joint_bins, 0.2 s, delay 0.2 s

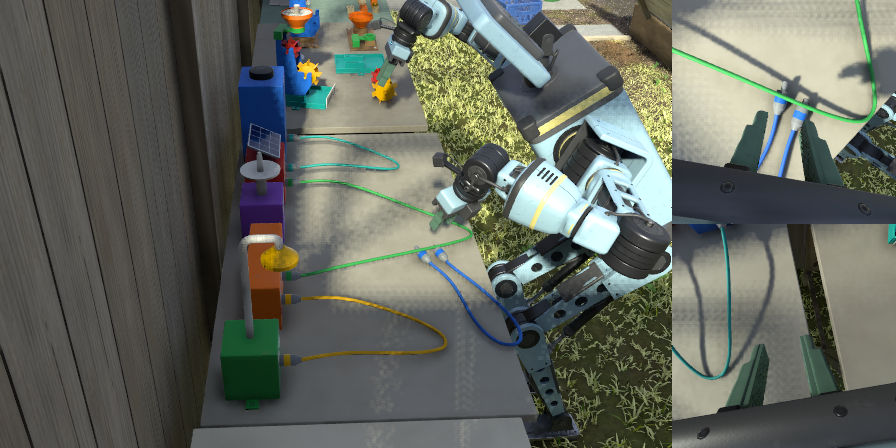R joints 152 71 -89 120 91 -91 49, 495 -343 990, 43 1 -90, 0 -100 -1, 32. L joints 149 88 -95 126 111 -76 -16, 428 332 932, 28 -42 -86, -83 -56 0, 32. Torso joints 279. Base. Camera 721 1689 1802, -4 -84 -54, -100 5 0

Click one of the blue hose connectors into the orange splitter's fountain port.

128 128 128 128 128 128 128 75 116 133 121 130 124 149 115 75 128 128 128 128
